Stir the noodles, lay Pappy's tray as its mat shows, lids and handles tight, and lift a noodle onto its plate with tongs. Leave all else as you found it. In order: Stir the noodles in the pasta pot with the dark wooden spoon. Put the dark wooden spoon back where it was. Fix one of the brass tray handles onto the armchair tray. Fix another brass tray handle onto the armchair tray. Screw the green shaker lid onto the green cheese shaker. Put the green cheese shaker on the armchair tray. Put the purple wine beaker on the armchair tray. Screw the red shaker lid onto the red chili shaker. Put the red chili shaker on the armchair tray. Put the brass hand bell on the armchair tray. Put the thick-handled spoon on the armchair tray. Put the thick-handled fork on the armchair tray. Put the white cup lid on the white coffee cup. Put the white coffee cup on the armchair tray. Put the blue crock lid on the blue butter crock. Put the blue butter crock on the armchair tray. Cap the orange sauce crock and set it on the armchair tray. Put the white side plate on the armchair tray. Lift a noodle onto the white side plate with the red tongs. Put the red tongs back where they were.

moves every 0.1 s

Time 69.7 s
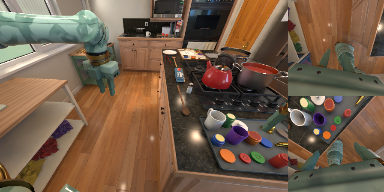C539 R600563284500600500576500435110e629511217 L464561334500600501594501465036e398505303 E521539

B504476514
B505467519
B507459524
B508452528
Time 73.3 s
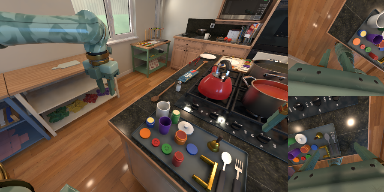C539 R600564284500600500576500435110e627511218 L464561334500600501594501465036e397505304 E521539

B495471517
B496478513
B497485509
B498492505
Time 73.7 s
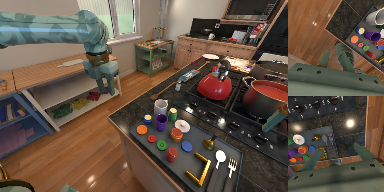C539 R600564284500600500576500435110e628511218 L464561334500600501594501465036e397505303 E521539

B499496503
B497495503
L500500500 B494491506
B491485510
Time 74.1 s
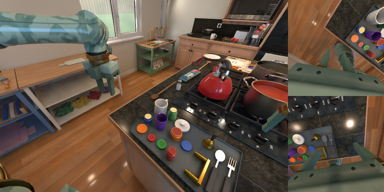C539 R600564283500600500576500435110e629511217 L464561334500600500594500465036e398505303 E521539

B488479513
B485474516
B483470519
B481466521
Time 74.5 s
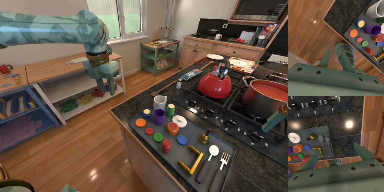C539 R600564284500600500576500435110e628511218 L464561334500600501594500465036e397505305 E521539

B479463523
B477460525
B476457527
B475456528
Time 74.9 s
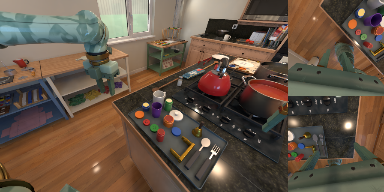C539 R600564284500600500576500435110e628511218 L464561334500600501594500465036e397505306 E521539

B475456528
B475455528
B475455528
B476457527
